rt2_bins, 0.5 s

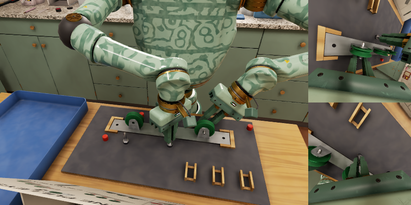R 463 9 46, 0 -1 -100, 78 -63 0, 7. L 385 110 49, 17 -60 -78, 0 -80 61, 16. Base. Camera 894 58 522, -76 -16 -62, -19 98 -2

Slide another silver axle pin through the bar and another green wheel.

0 128 128 128 128 128 128 254 128 128 128 128 128 128 175 128 128 128
